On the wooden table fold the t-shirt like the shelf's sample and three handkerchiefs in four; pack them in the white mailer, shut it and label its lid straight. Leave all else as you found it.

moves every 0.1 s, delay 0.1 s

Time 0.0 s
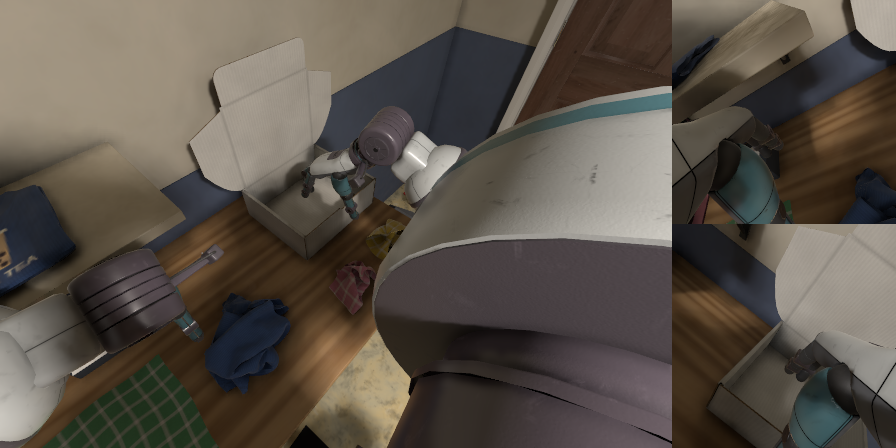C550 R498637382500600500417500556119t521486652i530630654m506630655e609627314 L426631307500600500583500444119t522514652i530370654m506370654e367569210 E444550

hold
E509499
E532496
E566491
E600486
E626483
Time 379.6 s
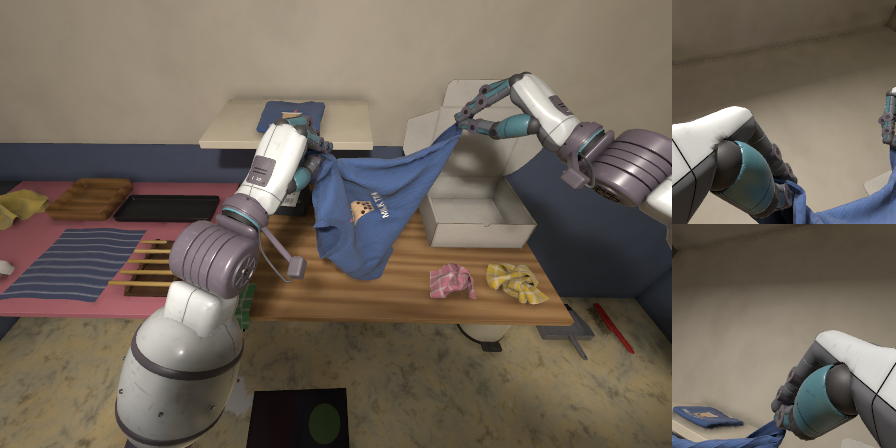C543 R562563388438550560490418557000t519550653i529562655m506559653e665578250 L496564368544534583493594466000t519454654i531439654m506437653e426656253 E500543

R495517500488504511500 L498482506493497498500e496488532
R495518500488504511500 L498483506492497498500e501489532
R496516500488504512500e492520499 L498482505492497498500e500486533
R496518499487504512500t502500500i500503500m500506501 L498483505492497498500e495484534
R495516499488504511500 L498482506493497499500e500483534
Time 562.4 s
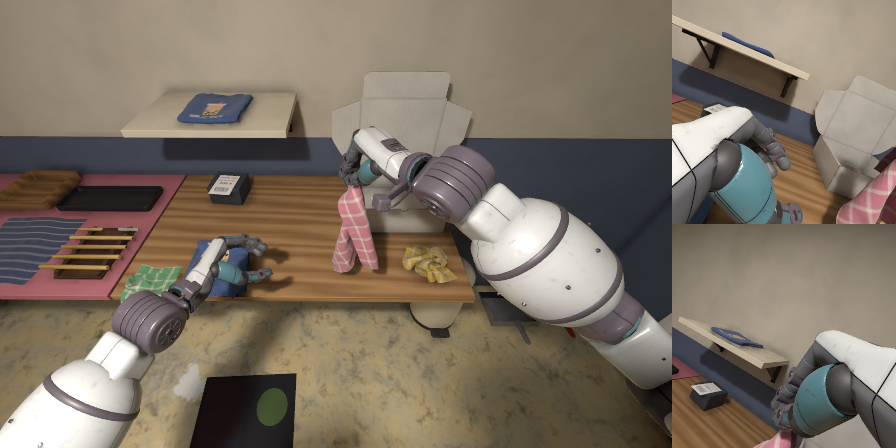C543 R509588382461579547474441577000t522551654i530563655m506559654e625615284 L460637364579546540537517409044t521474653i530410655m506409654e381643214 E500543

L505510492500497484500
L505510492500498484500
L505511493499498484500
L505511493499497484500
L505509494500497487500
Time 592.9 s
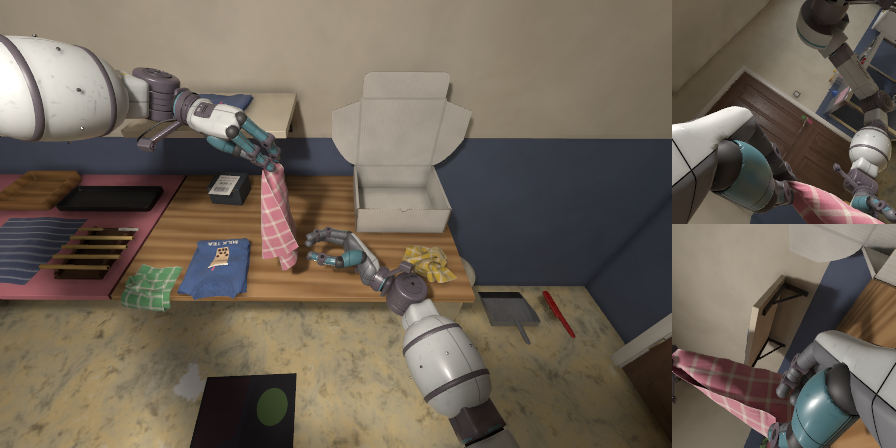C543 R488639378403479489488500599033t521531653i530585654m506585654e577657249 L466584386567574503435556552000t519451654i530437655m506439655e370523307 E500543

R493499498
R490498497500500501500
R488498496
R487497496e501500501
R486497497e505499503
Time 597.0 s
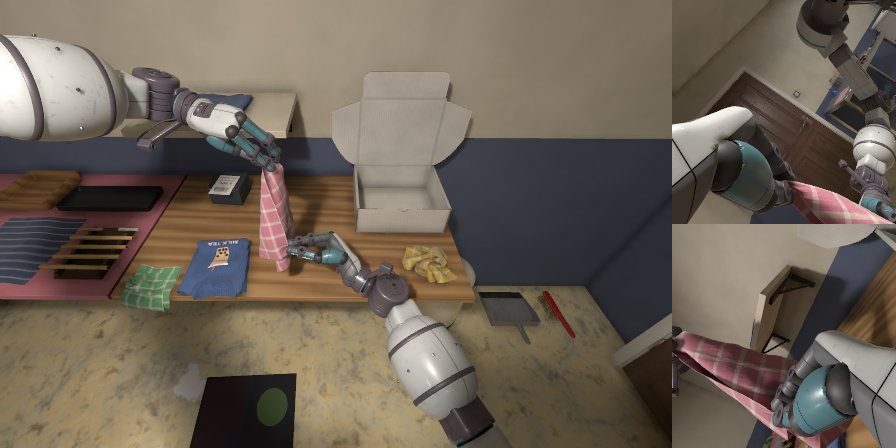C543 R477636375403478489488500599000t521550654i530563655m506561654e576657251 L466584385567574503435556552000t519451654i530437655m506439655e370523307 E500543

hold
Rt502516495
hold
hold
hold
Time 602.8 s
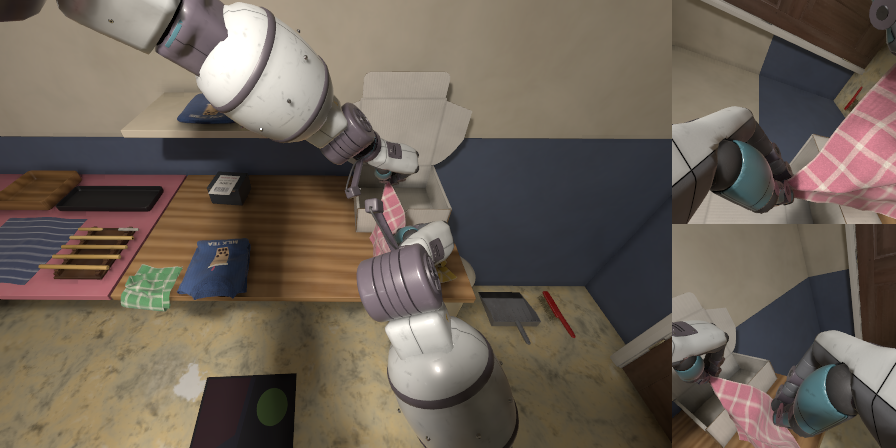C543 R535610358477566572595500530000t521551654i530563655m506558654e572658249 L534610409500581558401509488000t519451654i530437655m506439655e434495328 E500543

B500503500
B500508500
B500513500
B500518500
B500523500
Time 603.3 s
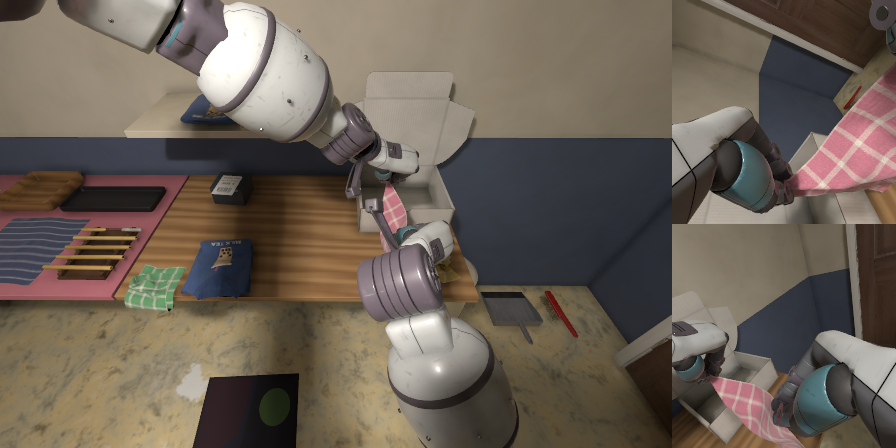C543 R535610358477566572595500530000t521551654i530563655m506558654e572658249 L534610409500581558401509488000t519451654i530437655m506439655e434495328 E500543

B500528500
B500531500
B500534501
B500536501
B500537500
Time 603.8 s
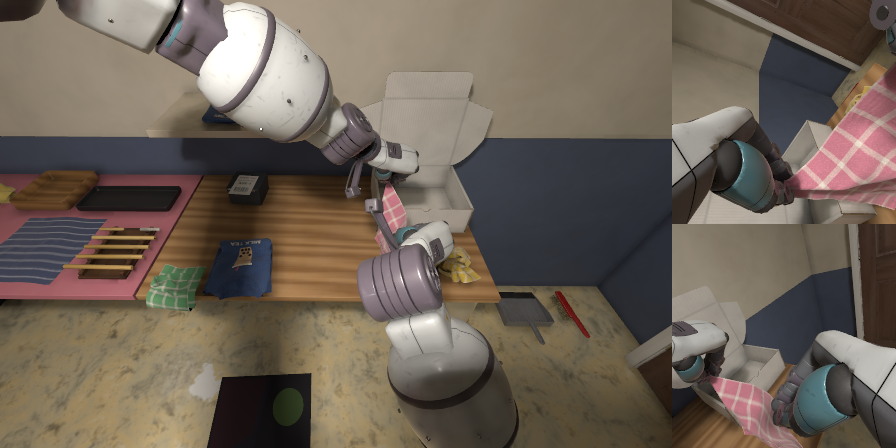C543 R535610358477566572595500530000t521551654i530563655m506558654e572658249 L534610409500581558401509488000t519451654i530437655m506439655e434495328 E500543

B500538500
B500538500
B500537500
B500536500
B500533501
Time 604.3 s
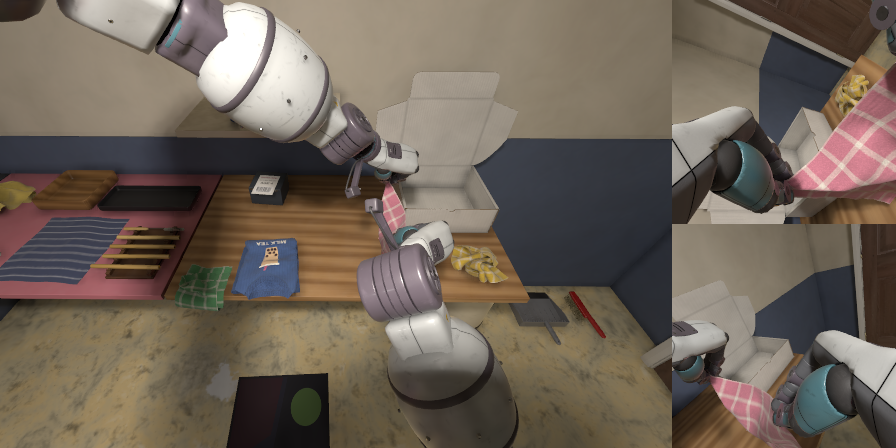C543 R535610358477566572595500530000t521551654i530563655m506558654e572658249 L534610409500581558401509488000t519451654i530437655m506439655e434495328 E500543

B500530501
B500527500
B500523500
B500518500
B500513500
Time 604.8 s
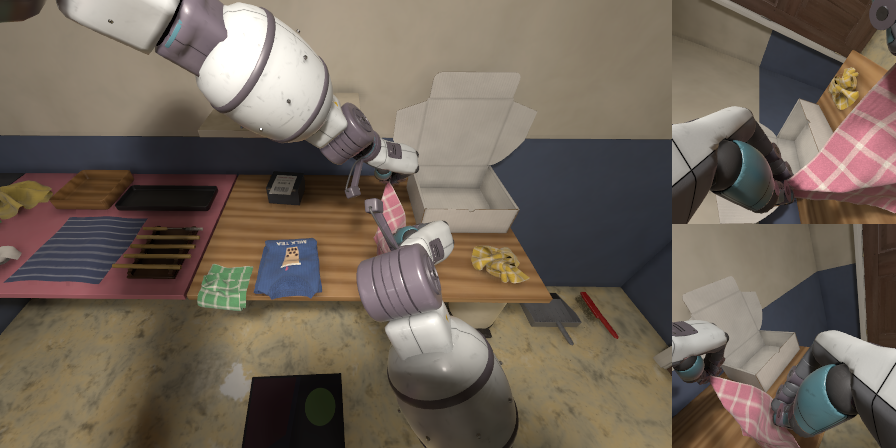C543 R535610358477566572595500530000t521551654i530563655m506558654e573658249 L535610409500581558401509488000t519451654i530437655m506439655e435495328 E500543

B500508500
hold
hold
hold
hold
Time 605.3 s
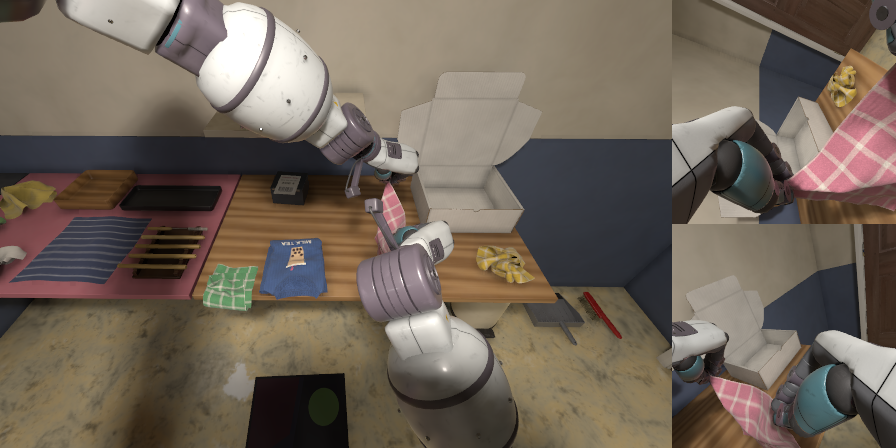C543 R535610358477566572595500530000t521551654i530563655m506558654e572658249 L534610408500581558401509488000t519451654i530437655m506439655e434495328 E500543

hold
hold
hold
hold
hold
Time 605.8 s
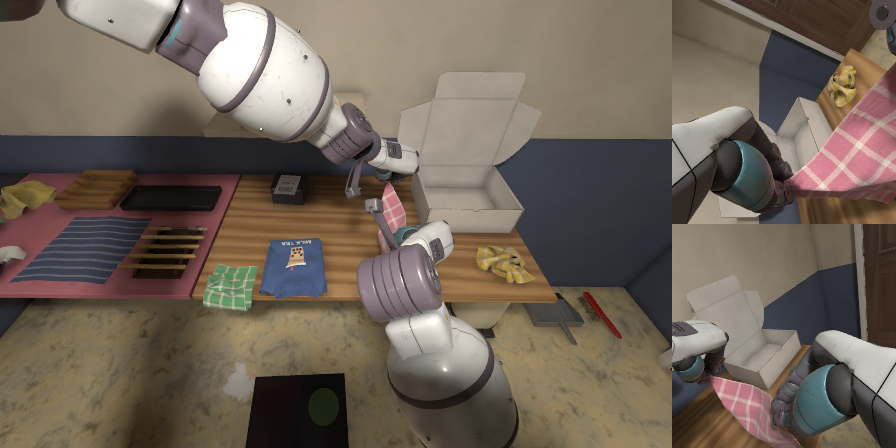C543 R535610358477566572595500530000t521551654i530563655m506558654e572658249 L534610409500581558401509488000t519451654i530437655m506439655e434495328 E500543

hold
hold
hold
hold
hold
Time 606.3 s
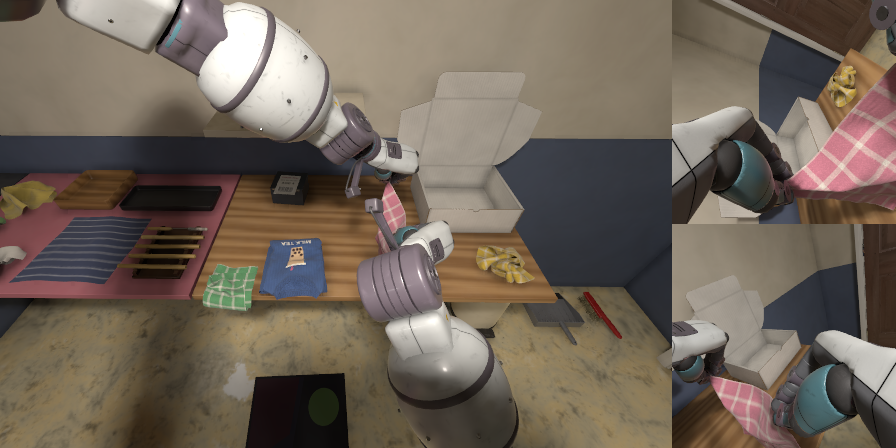C543 R535610358477566572595500530000t521551654i530563655m506558654e572658249 L534610409500581558401509488000t519451654i530437655m506439655e434495328 E500543

hold
hold
hold
hold
hold
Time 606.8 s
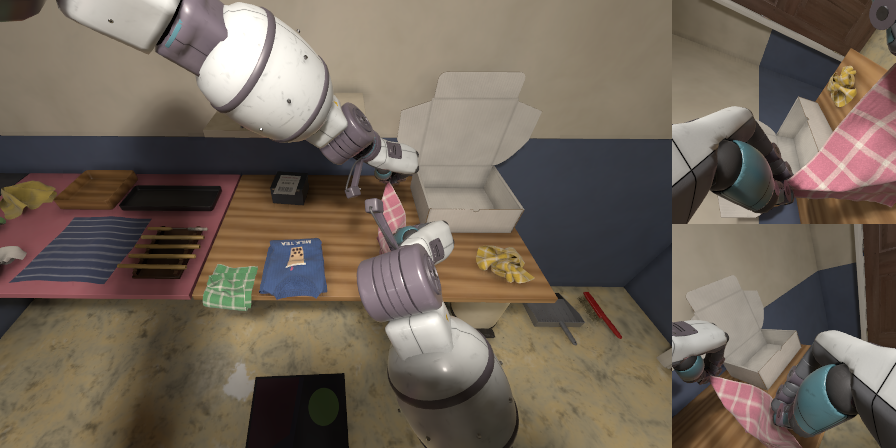C543 R535610358477566572595500530000t521551654i530563655m506558654e572658249 L534610409500581558401509488000t519451654i530437655m506439655e434495328 E500543

hold
hold
hold
hold
hold
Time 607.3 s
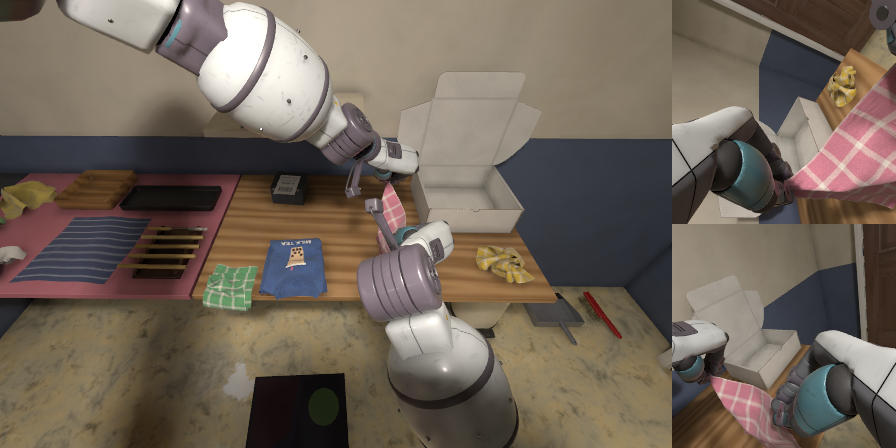C543 R535610358477566572595500530000t521551654i530563655m506558654e572658249 L534610409500581558401509488000t519451654i530437655m506439655e434495328 E500543

hold
hold
hold
hold
hold
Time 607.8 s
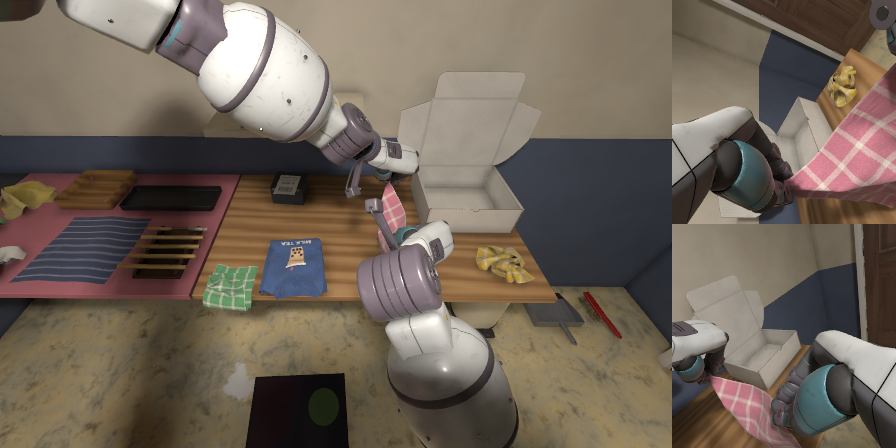C543 R535610358477566572595500530000t521551654i530563655m506558654e572658249 L534610409500581558401509488000t519451654i530437655m506439655e434495328 E500543

hold
hold
hold
hold
hold
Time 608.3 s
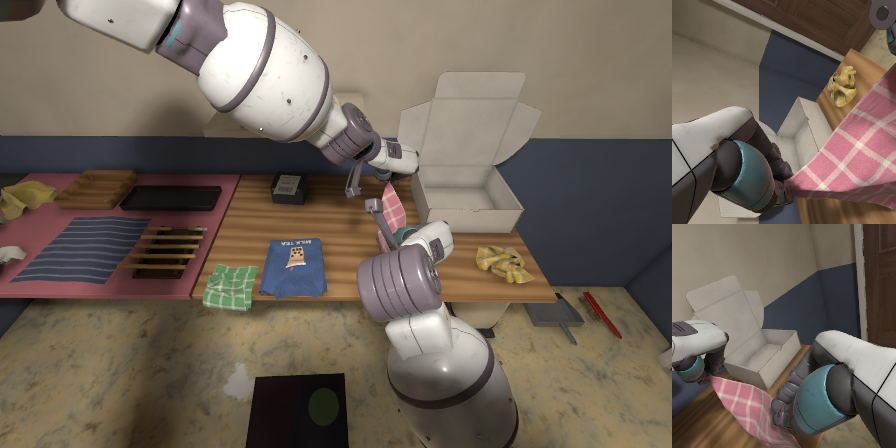C543 R535610358477566572595500530000t521551654i530563655m506558654e572658249 L534610409500581558401509488000t519451654i530437655m506439655e434495328 E500543

hold
R503504500 L503504500
R507509499 L507509500
R512516498 L513516500
R515519499 L516518500
R514521499e517501479 L514520500
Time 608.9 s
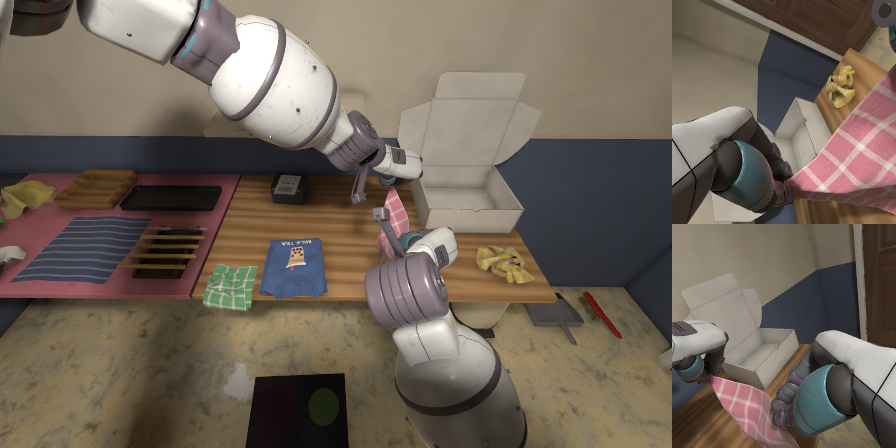C543 R539616357477566571595500530000t521551654i530563655m506558654e576659243 L539615408500582558401509488000t519451654i530437655m506439655e438500330 E500543

R509519499e514500482 L508519501
R498517498e505501486 L497518501
R487516499e496502490 L487516500500499500500
R479515499e489503494 L480515500e477517503
R477514500e487503496 L477514500e470521503
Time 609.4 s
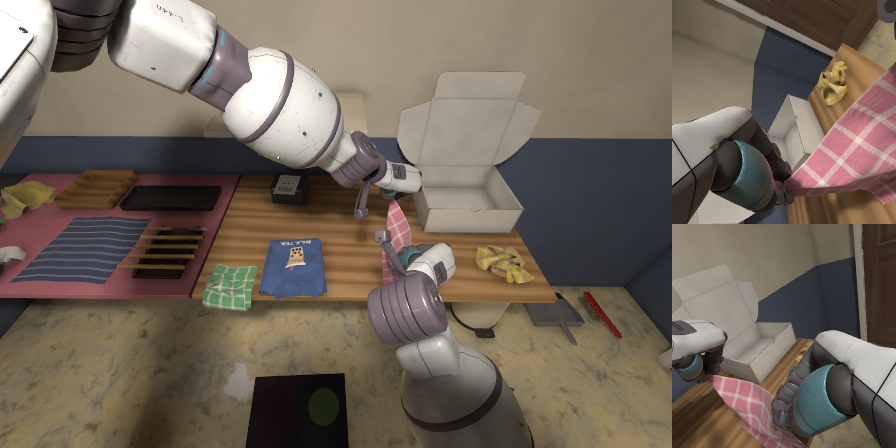C543 R537625357477566572595500530000t521551654i530563655m506558654e577660236 L537624409499581558401509487000t519451654i530437655m506439655e435508333 E500543

R477514500e487503497 L476515500e468522502
R477514500e487503497 L477514500
R478515500e487503496 L478515500
R478516499e487503496 L478516500
R478515499e487502496 L478515500
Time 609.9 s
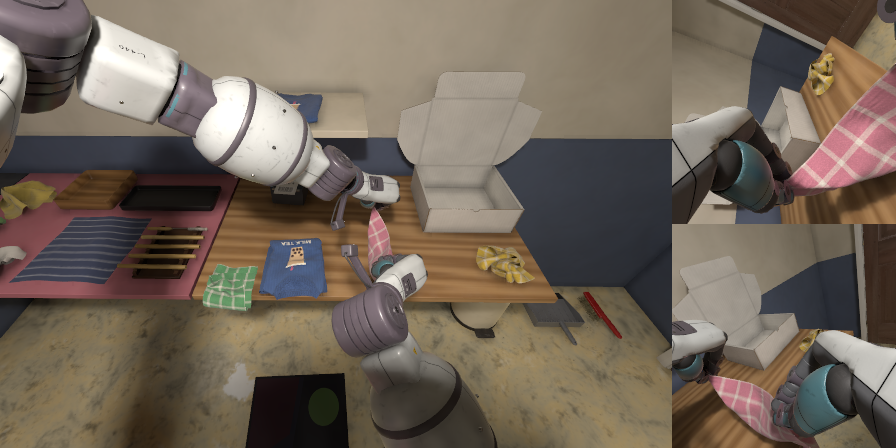C543 R525632357477566572595500530000t521551654i530563655m506558654e571661234 L525632409500581558401509487000t519451654i530437655m506439655e421517333 E500543

R478516499e488502496 L477516500
R478516500e488501497 L477515500
R478516500e488502497 L478516500
R478515500e488501497 L478516500
R479517500e488501497 L479517500
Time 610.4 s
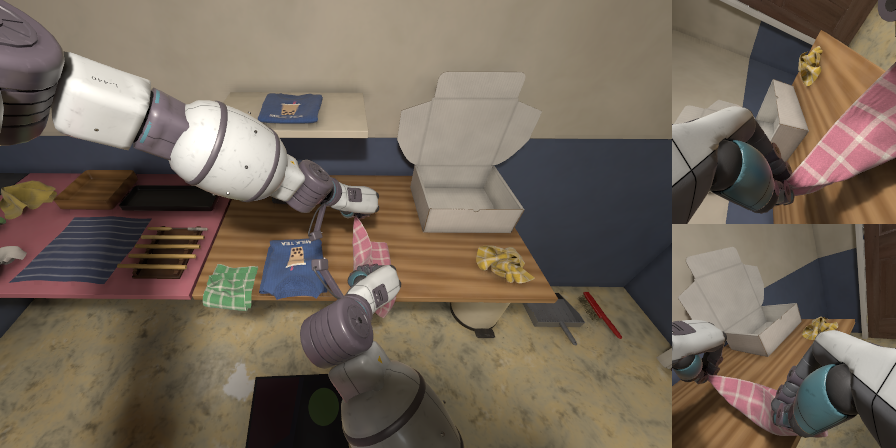C543 R514641357477566572595500530000t521551654i530563655m506558654e564662233 L513641408500582558401509487000t519451654i530437655m506439655e411526331 E500543

R479517500e488501497 L479517500
R479517499e489501497 L479517500
R479516500e489501498 L479517500
R479516500e489501498 L479517500
R479518499e488501498 L479518500
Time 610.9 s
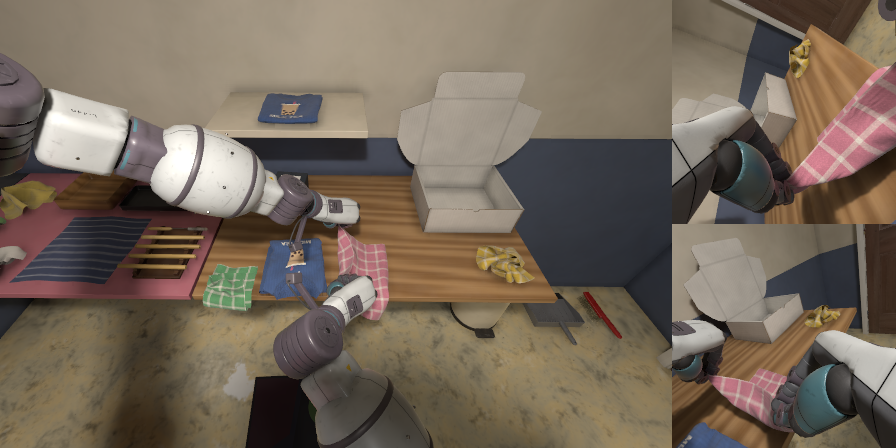C543 R503650357477566572595500530000t521551654i530563655m506558654e558662231 L502650408500582558401509487000t519451654i530437655m506439655e401535329 E500543

R480517500e489500499 L479516501
R483513500 L483513500
R488509500 L487510500
R494505499 L494505500
hold
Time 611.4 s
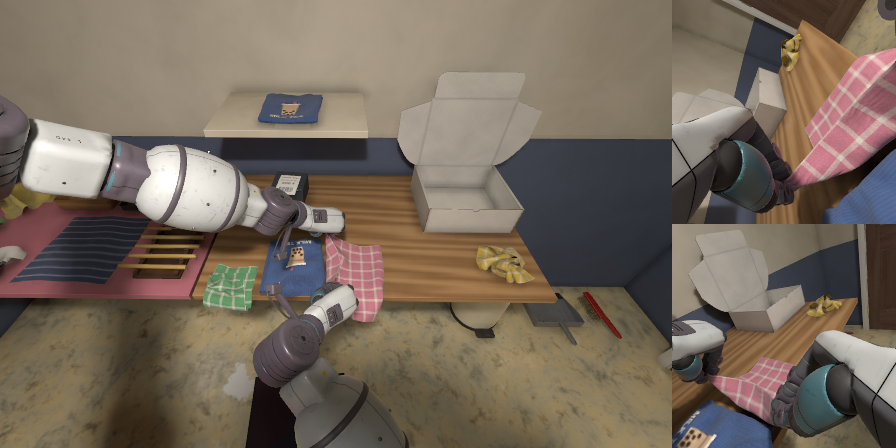C543 R495656357477566572595500530000t521551654i530563655m506558654e554663231 L495656409500582558401509487000t519451654i530437655m506439655e395542326 E500543

R501500500
hold
hold
hold
R497497501 L497497500
R496494501 L496495501
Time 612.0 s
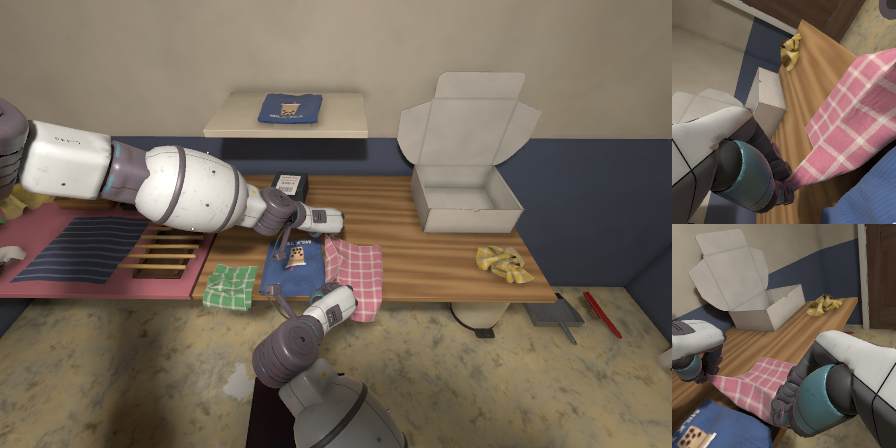C543 R495656357477566571595500530000t521551654i530563655m506558654e553663231 L495656409500582558401509487000t519451654i530437655m506439655e394541326 E500543

R500493502501500502500e504500507 L501494502501500502500
R508496502500500504500e516499508 L509496502501500504500
R519500502500500506500e529498509 L519499502500500506500
R525502502500500507500e539497509 L527502502500500507500
R528506501500500507500e543496507 L529506500499500508500
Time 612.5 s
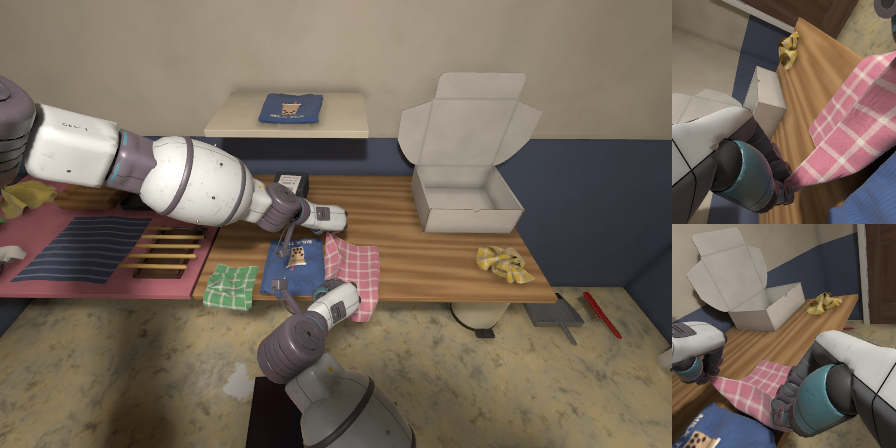C543 R499654358473564572595506530000t521551654i530563655m506558654e564662235 L499653410495581559401503487000t519451654i530437655m506439655e406533331 E500543

R528505502500500507500e536496500 L528505500500500508500
R526507502499500509500 L526505501500500509500
R525511500499500510500e515500477 L525511499499500510500
R525512500500500510500 L526512499500500511500e563486508
R525513499500500511500 L526513500500499512500e553497505
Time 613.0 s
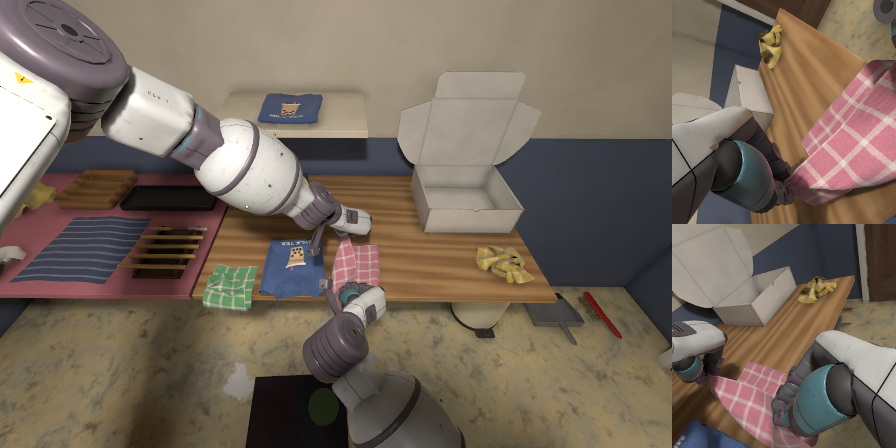C543 R512658358464560572593521530000t521551654i530563655m506558654e577661228 L512658410483579558402488488000t519450654i530437655m506438655e435524336 E500543

R525515500500500511500 L525515500500499512500e546506504
R523516500500500511500 L523516500500500511500e542509502
R521519500500500511500 L521519499500500511500e539514502
R519518500500500511500 L520518500500500511500e535517501
R516517500500500509500 L516517499499500509500e528517500
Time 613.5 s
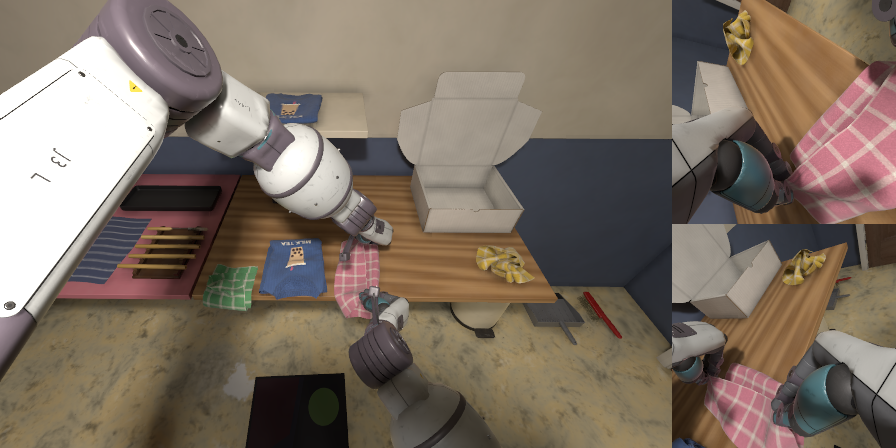C543 R524666358452551572587539530000t521551654i530563655m506558654e588659219 L523665410467574559406468487000t519450654i530437655m506438655e457530338 E500543

R511512500500500506500 L511511500500500507500e519512499
R505506500500500503500 L505505500
hold
R500499500
hold
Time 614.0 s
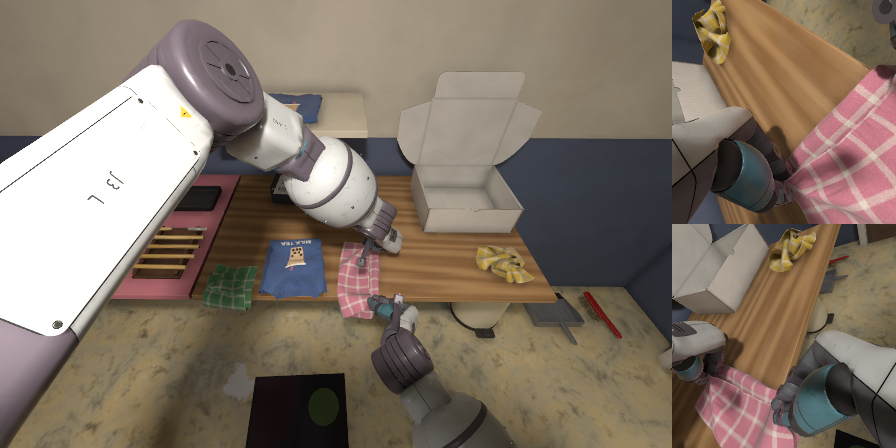C543 R527670358448547572584546530000t521552654i530563655m506558654e590658216 L527670410461571558409460487000t519450654i530437655m506438655e462533338 E500543

hold
hold
L501500500
R500501500
hold
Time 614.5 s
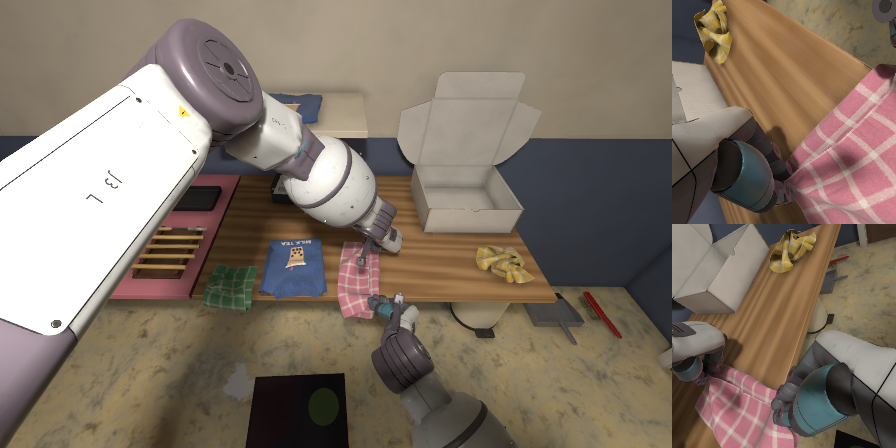C543 R527670358449547572584546530000t521552654i530563655m506558654e591658216 L527670410461571558409460487000t519450654i530437655m506438655e462533338 E500543

hold
hold
R501501500 L502501500e501504501
R503503500500500501500 L505502500500500501500e501506500
R505505501 L508503501500500502500e504508500
R506506501500500502500 L511502502500500502500e507508500
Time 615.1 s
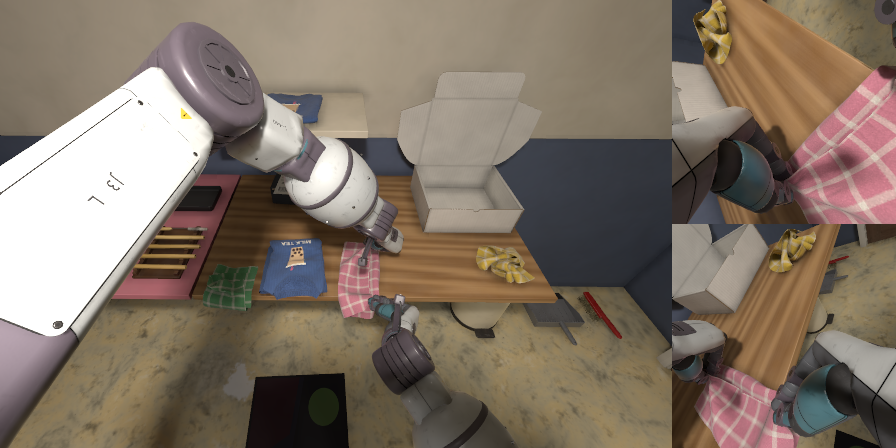C543 R528671358448547572584546530000t521552654i530563655m506558654e591657216 L528670410461571558409460487000t519450654i530437655m506438655e462534338 E500543

R507507500 L511504501e507510500
R507507501500500502500 L511503501500500502500e506510500
R507506501500500502500 L511502502e507510499
R506508500 L511505500500500502500e506512500
R505504501500500501500 L509502502e503510500
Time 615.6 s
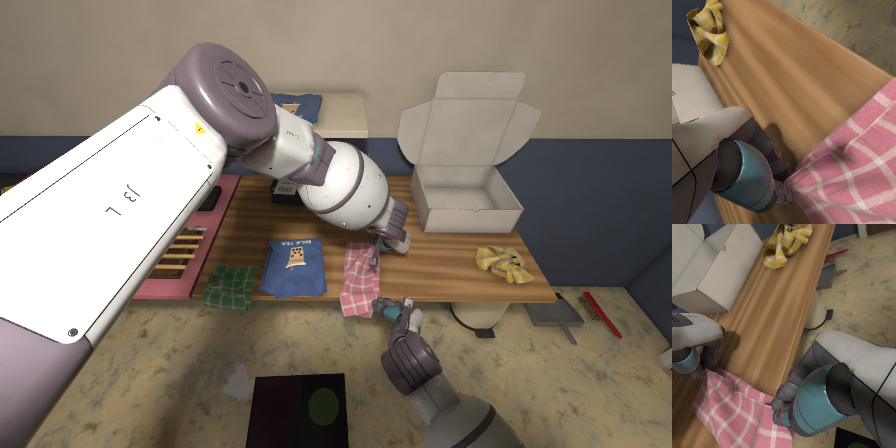C543 R532674359447545572582549530000t521552654i530564655m506558654e594656214 L534672411458570558411457488000t519450654i530437655m506438655e466540338 E500543

R504505500 L506502501500500501500e500510500
Le499505500
hold
hold
L500500500
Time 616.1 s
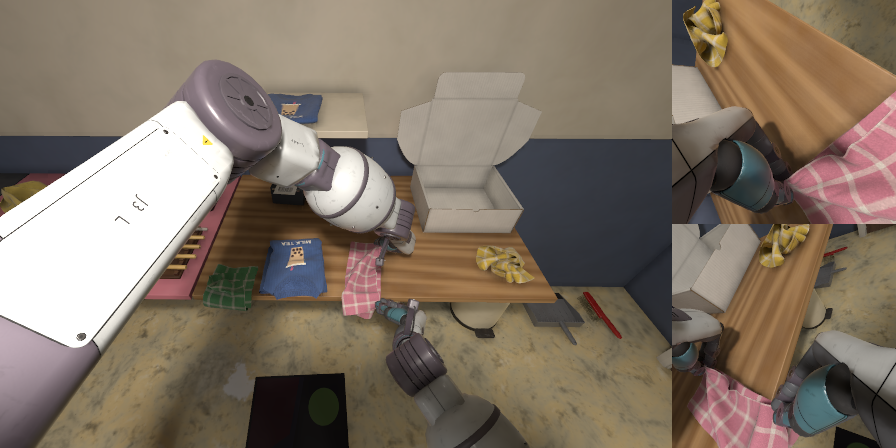C543 R533676359446545571582549530000t521552654i530564655m506558654e595656214 L536673411457569558411456487000t519450654i530436655m506438655e466543338 E500543

hold
hold
hold
hold
L500501500
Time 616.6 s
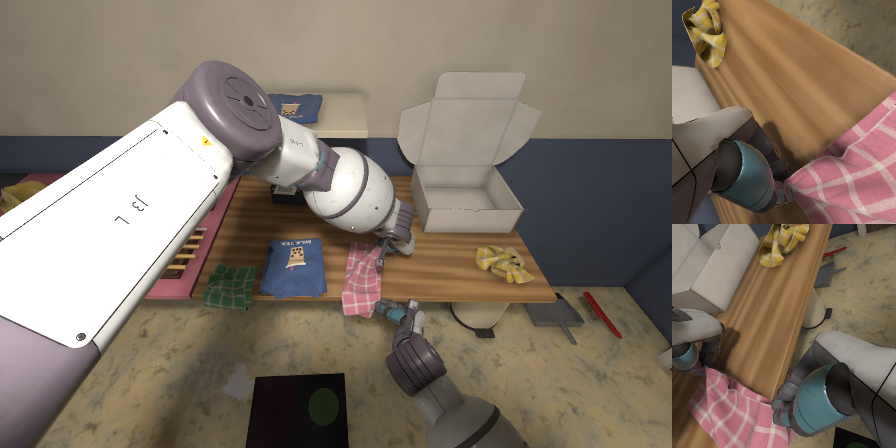C543 R533676359446545572582549530000t521552654i530564655m506558654e595656214 L536673411457569558411456487000t519450654i530437655m506438655e466543338 E500543

hold
hold
hold
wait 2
R501500501500500501500 L500500503e498504501
L501500506e496508501
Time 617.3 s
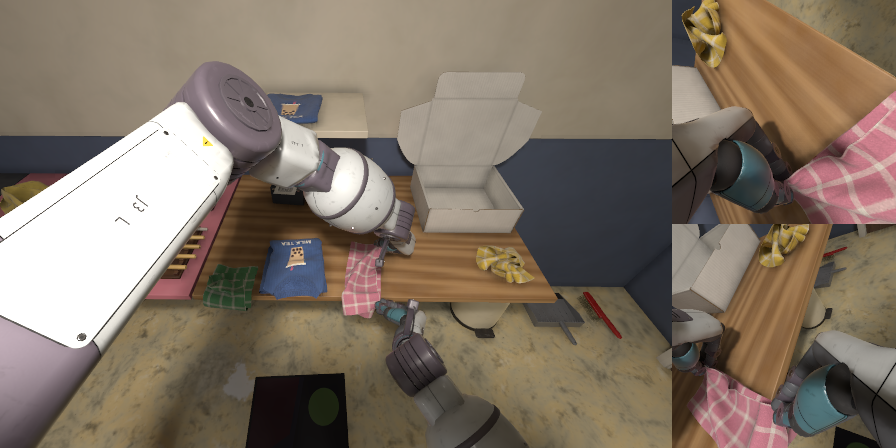C543 R533676359446545572581550530000t521552654i530564655m506558654e595656214 L536673412457569558411456487000t519450654i530437655m506438655e466543338 E500543

R501501501 L501501507e496511501
R501500502 L502500506e496509500
L501500504e498507500
Le499503500
hold
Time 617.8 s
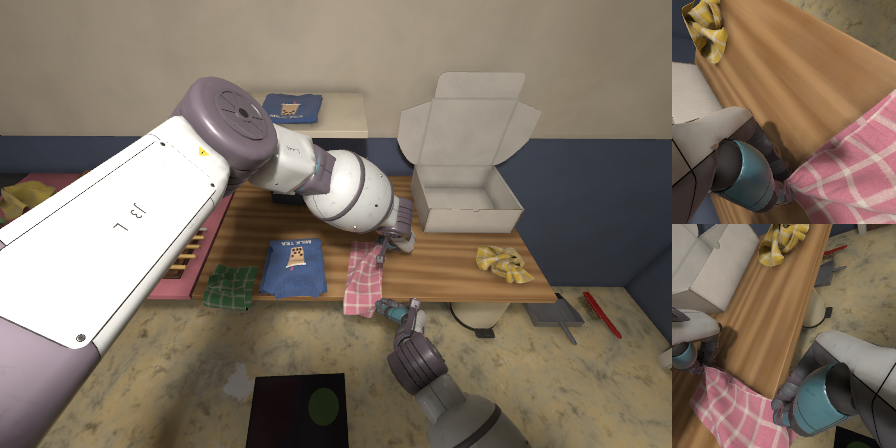C543 R533676360446544572581550530000t521552654i530564655m506558654e595656214 L537673414457569558411456487000t519450654i530437655m506438655e464547338 E500543

hold
hold
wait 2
Rt501514495i499488496m500498499 L500500500500499500500t504483494m500505497e498503501
Rt501505497i500496498m500505500 L500499500t503492496i500504498m500498498e495506501
Rt500492499i500509500m500514500 L500499500t503505499i500491501m500488500e493507501
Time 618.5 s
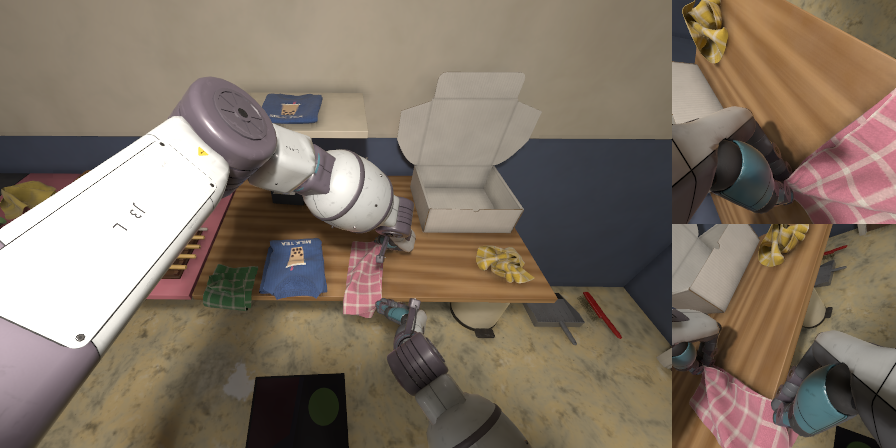C543 R533676360446545571581550530000t521552654i530564655m506558654e595656214 L537673414457569558411456487000t519450654i530437655m506438655e463548338 E500543

R501499499t500486500i500514500m500516501 L501497502t503512500i500484501m500482501e493506500
R502501497t501486500i500516500m500517501 L502499501t503512500i500481501m500484501e495509500
R504500495t500491501 L504498503i500487499m500492500e496509500
R506500494t500497500i500505500m500505500 L505496506t500504499i500494498e498508500
R508500492 L506498507t500501500i500499499e500511500
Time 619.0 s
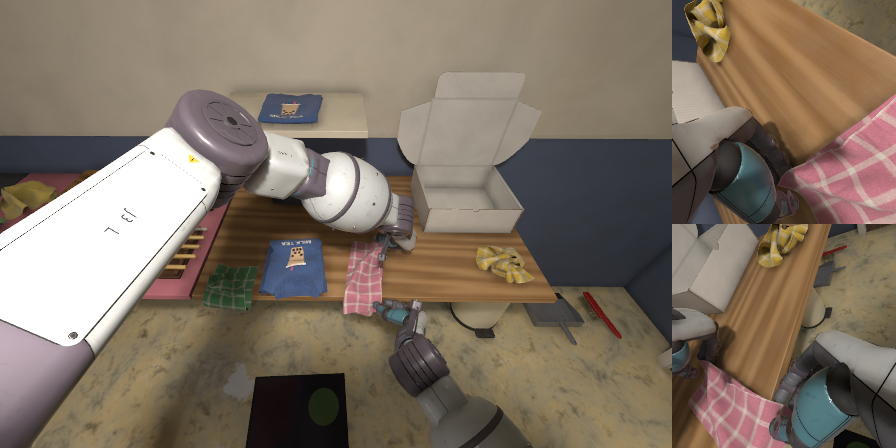C543 R534676359446544572581550530021t522537653i530578655m506578654e596655213 L538672415457569558411456487022t521463653i530421656m506421655e461551338 E500543

R509498491 L508496508e500514499
R511497489 L509495509i500501500e500516498
R511495489 L510492509t500499500e500516498
R511493490 L510489508e499514499
R511489492 L509483506e497509500
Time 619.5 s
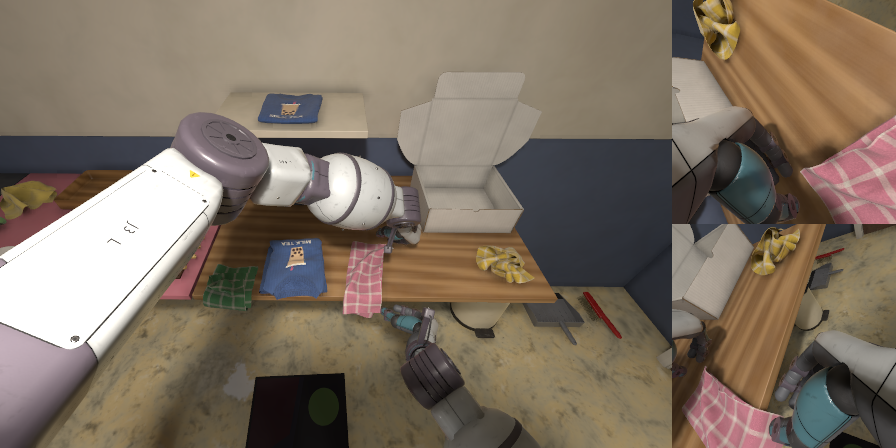C543 R540674353446544572581550530022t521537653i530579655m506579654e602653207 L543669419457570557411456487023t521464653i530421655m506421655e460560337 E500543

R510488493 L507481504e495505500
R506491496 L504485502e496501500
L502495500e499501500
Le500501501
hold
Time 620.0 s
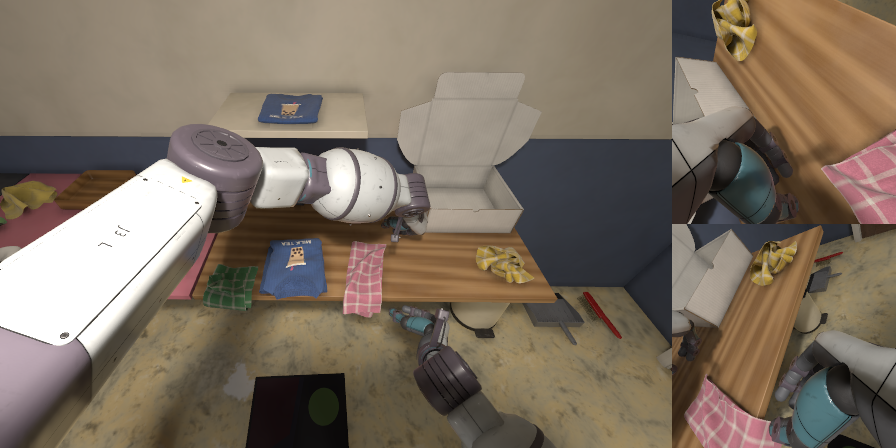C543 R543671351446545571581550530022t521537653i530579655m506579654e605651205 L545663421457569558411456487022t521463653i530421655m506421655e459561337 E500543

hold
hold
hold
R500500500 L500499500
hold
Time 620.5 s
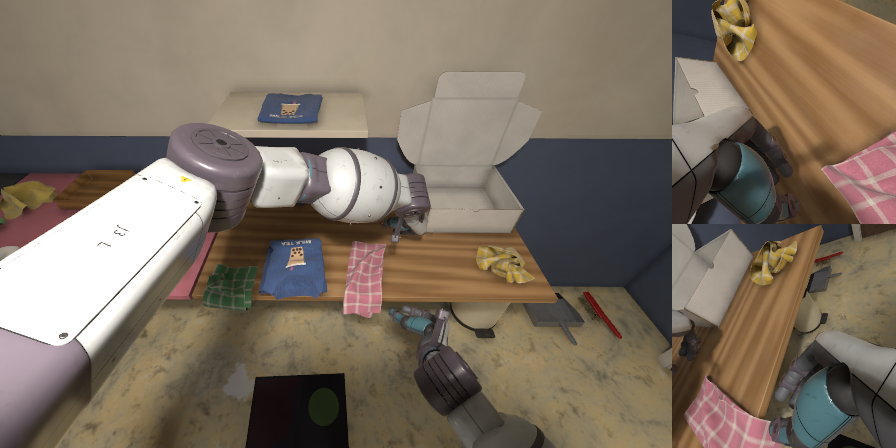C543 R543670350446544572581550530022t521537653i530579655m506579654e605651205 L545662420457569558411456487022t521463653i530421655m506421655e459560337 E500543

hold
hold
R502499499502497498500t500498500i500501500m500501500 L496494496500502499500t500502500i500498500m500499500
R503498498504494496500t500495500i500505500m500505500 L491488491501505496500t500505500i500495500m500495500
R505497496506490494500t500492500i500508500m500508500 L485481487502508493500t500508500i500491500m500492500
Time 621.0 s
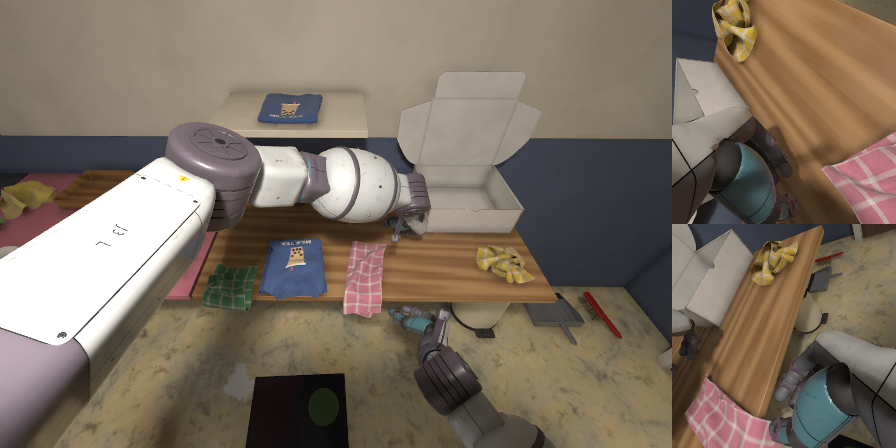C543 R543670350445544571581548533023t521536653i530580655m506580654e608649204 L544661419459570559411457488023t521464653i530420655m506420655e453558338 E500543

R505497495508487492500t500490500i500511500m500511500 L482478482502509490500t500510500i500489500m500489500
R506496495509486491500t500489500i500511500m500511500 L481476481502509488500t500511500i500489500m500489500
R507496495509486491500t500488500i500511500m500511500 L481475481501509487500t500512500i500489500m500489500
R507496495510487491500t500488500i500511500m500511500 L480477481501508487500t500512500i500489500m500489500
R506497496510487491500t500488500i500511500m500511500e525480495 L480480481500506485500t500512500i500489500m500489500
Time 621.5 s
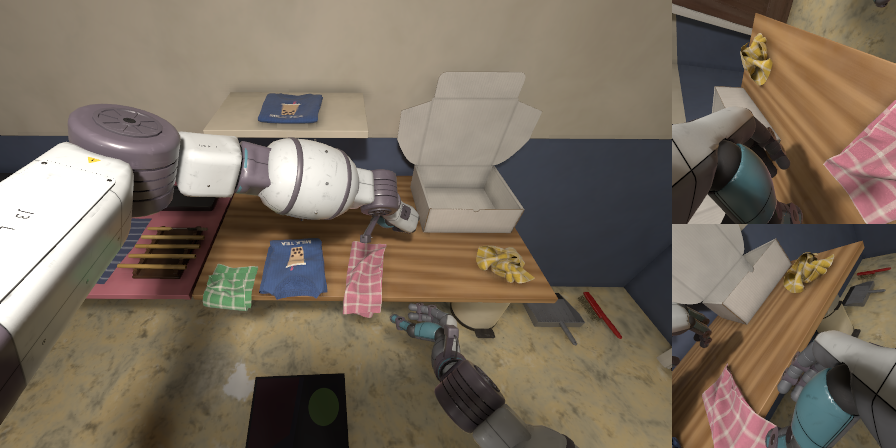C543 R545668348437544564578532555050t521523653i530594655m506594654e621642202 L538650412480573566404473501051t521477653i530406655m506406655e430554337 E500543

R505497496510488491500t500488500i500512500m500512500e521483496 L481486480498504483500t500512500i500489500m500488500
R505496497510490491500t500490500i500510500m500510500e516487495 L481490481497502482500t500510500i500491500m500491500
R504499496508492493500e509492493 L483495484496499482500m500494500
R503498497506495495500e506494494 L487496488496497482500
R503498497505497497500 L490498491495495482500
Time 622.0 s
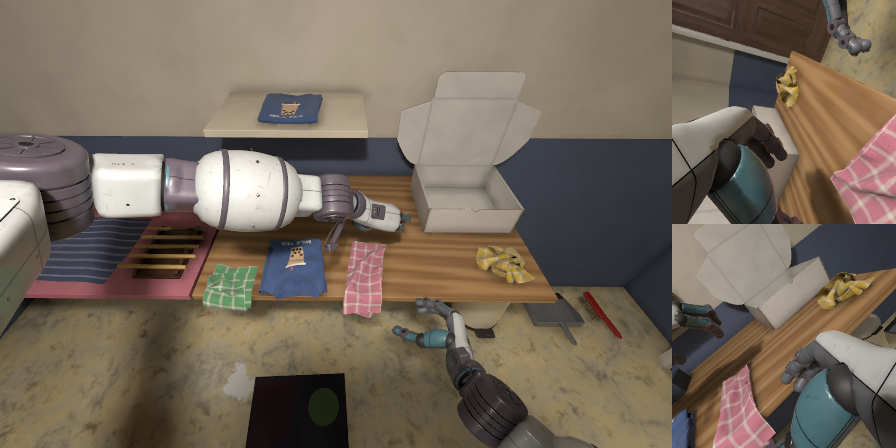C543 R548666346432544558567508574083t521507653i530610655m506610654e631633199 L529643401507577563400505505083t521494653i530391655m506390655e399563326 E500543

R502499497504497498500 L492501493495494482500
R502499498503497498500 L493501494495493482500
R502498499503498497500 L492501494495493482500
R501499499503498497500 L492502494495493483500
R501499499503497498500 L492501494496493483500
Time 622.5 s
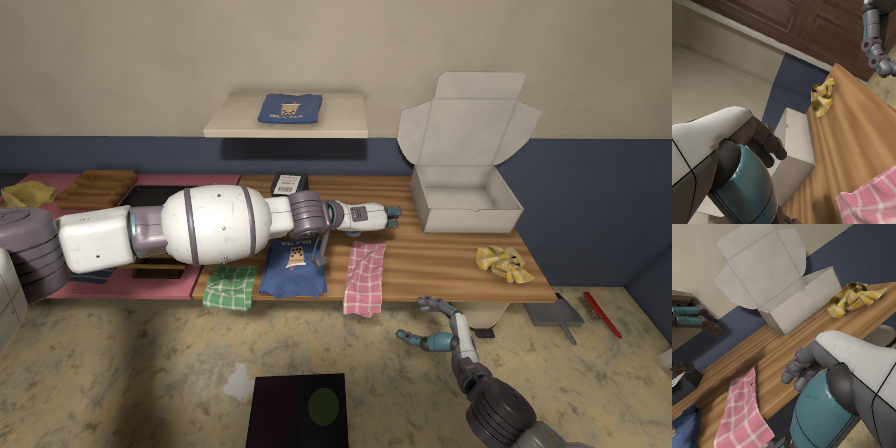C543 R549666344431544558564499577084t521506653i530610655m506610654e632632197 L526642397525578558407536492084t521494653i530390655m506390655e388585313 E500543

R501499499503497498500 L493501493496493482500
R501500499503498497500 L492502493496493482500
R500501498503498497500 L492503493496493483500
R499501498504497497500 L492502493497492483500
R499501498504497498500 L492503492497491483500
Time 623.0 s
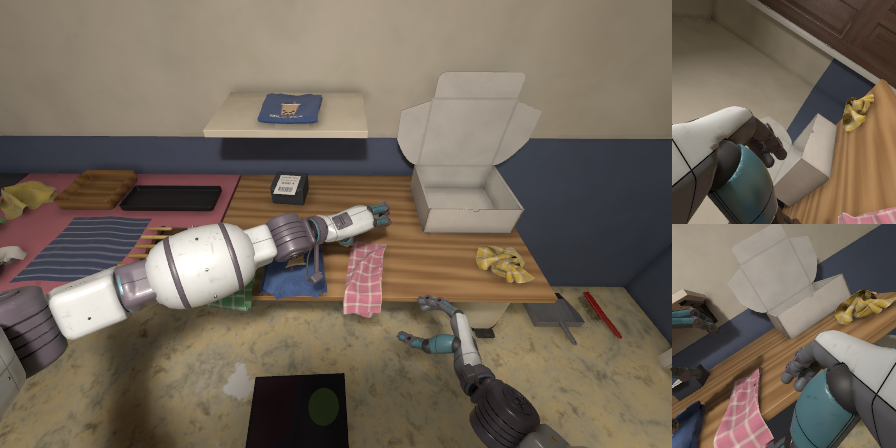C543 R549666344430544557560492580084t521506653i530610655m506610654e632632195 L523642393541572555424561478084t521494653i530390655m506390655e385610295 E500543

R499501498503497498500 L493503491497491482500
R499501499503497497500 L493503492497491482500
R499502499504497497500 L492504492497491483500
R499502499504497497500 L492504490497491483500
R498502498504497497500 L491503488498491483500
